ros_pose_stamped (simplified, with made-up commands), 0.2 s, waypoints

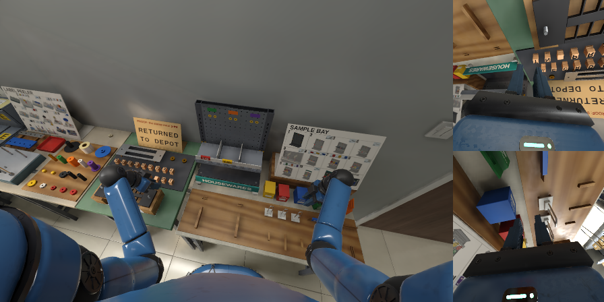R 475 -356 112, -3 29 -96, -99 9 6, 27. L 451 359 216, 35 -23 -91, 53 85 -1, 24. Base. Camera 106 6 925, 62 5 -78, 8 -100 0
right_pose: {position: {x: 0.4750, y: -0.3556, z: 0.1123}, orientation: {x: -0.664, y: 0.734, z: 0.118, w: 0.086}}
right_gripper: {position: 0.0271}
left_pose: {position: {x: 0.4512, y: 0.3590, z: 0.2162}, orientation: {x: 0.269, y: 0.939, z: -0.063, w: 0.206}}
left_gripper: {position: 0.0239}
base: {forward: 0.0000, left: 0.0000, turn_left: 0.000}

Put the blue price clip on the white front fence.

right_pose: {position: {x: 0.4447, y: -0.3936, z: 0.0938}, orientation: {x: -0.656, y: 0.736, z: 0.126, w: 0.110}}
left_pose: {position: {x: 0.4511, y: 0.3590, z: 0.2162}, orientation: {x: 0.268, y: 0.939, z: -0.063, w: 0.206}}
base: {forward: 0.0000, left: 0.0001, turn_left: 0.000}
